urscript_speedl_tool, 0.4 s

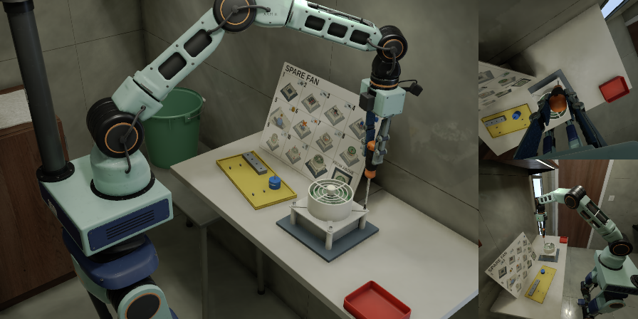R 331 703 1139, -1 100 -1, 38 0 -93, 31. Base. Camera 955, 0 54 84, 100 0 0

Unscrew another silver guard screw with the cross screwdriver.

speedl(in_tool([0.001, 0.003, 0.001, -0.02, 0.00, -2.24]), a=5)
rq_move(255)
set_base([0.000, 0.000, 0.000])
